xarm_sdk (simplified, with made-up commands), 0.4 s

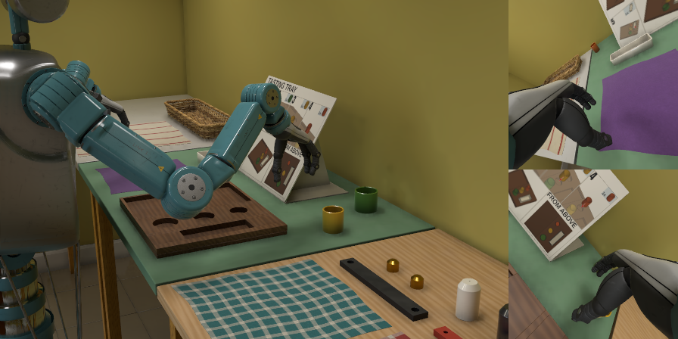R 591 -339 923, 0 0 -100, 100 0 0, 82, tips 15 -1 124, 21 95 125, 4 95 125. L 421 299 913, 0 0 -100, -96 -29 0, 66, tips 15 -7 125, 21 -87 125, 4 -88 125. Base. Camera -367 -1508 1400, 56 77 -30, 81 -59 -2
right.set_servo_cartesian([591.4, -338.9, 922.7, -180.0, -0.1, 90.0])
right.set_gripper_position(722)
right.move_thumb(15.1, -1.5, 124.4)
right.move_index(21.1, 94.8, 125.1)
right.move_middle(4.1, 95.4, 125.0)
left.set_servo_cartesian([421.0, 298.6, 913.0, -179.9, 0.2, -72.9])
left.set_gripper_position(582)
left.move_thumb(15.2, -6.6, 124.5)
left.move_index(21.0, -87.1, 125.2)
left.move_middle(4.2, -87.5, 125.3)
base.move(0.0, 0.0, 0.0)

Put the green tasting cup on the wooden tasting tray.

right.set_servo_cartesian([591.4, -338.1, 922.8, -180.0, 0.0, 90.0])
right.set_gripper_position(725)
right.move_thumb(15.2, -1.9, 124.4)
right.move_index(21.1, 94.9, 125.1)
right.move_middle(4.1, 95.8, 125.0)
left.set_servo_cartesian([420.8, 298.8, 912.2, -180.0, 0.1, -72.9])
left.move_thumb(15.4, -6.7, 124.5)
left.move_index(21.0, -87.7, 125.6)
left.move_middle(4.2, -87.7, 125.3)
base.move(58.5, -50.9, 2.1)
